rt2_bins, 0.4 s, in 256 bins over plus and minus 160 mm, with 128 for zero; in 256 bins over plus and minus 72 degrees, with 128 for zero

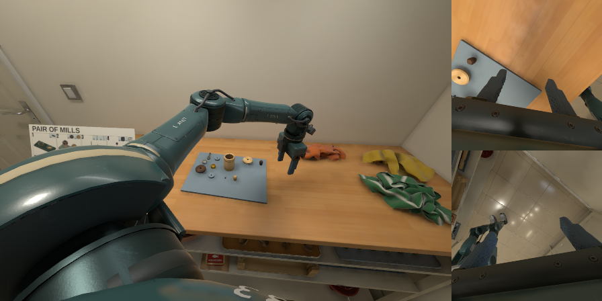R 390 -547 1253, 0 0 -100, 0 -100 0, 110. L 590 254 1008, 1 0 -100, -50 -87 0, 69. Base. Head 47 37. Camera 89 62 1439, 55 58 -60, 73 -68 0

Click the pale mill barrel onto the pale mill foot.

0 128 128 128 128 128 128 0 128 128 128 128 128 128 96 123 175 138 128 128
